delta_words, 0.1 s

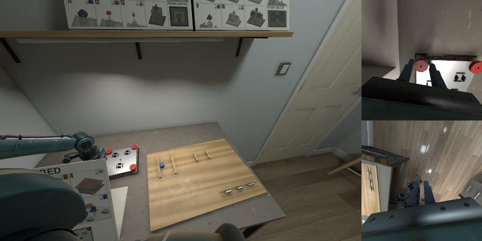R 526 308 0, 1 100 0, 65 -1 -76, 12. L -381 543 331, 0 100 -1, -7 1 100, 41. Base. Camera 588, 0 58 82, 100 0 0

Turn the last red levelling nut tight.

L right 1 ccw 26 B500500500
